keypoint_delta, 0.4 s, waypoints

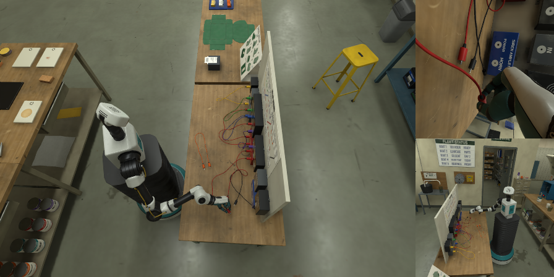R 56 1490 263, 44 64 -63, 80 4 60, 2, tips 15 35 124, 16 60 125, 7 44 64, -10 42 57, -22 41 51. Base. Camera 1562, -4 88 47, 100 5 0

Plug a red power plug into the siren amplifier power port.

R511456539571503574548504580t505533484i507466482m500501499r500500500l500500500 B500500500
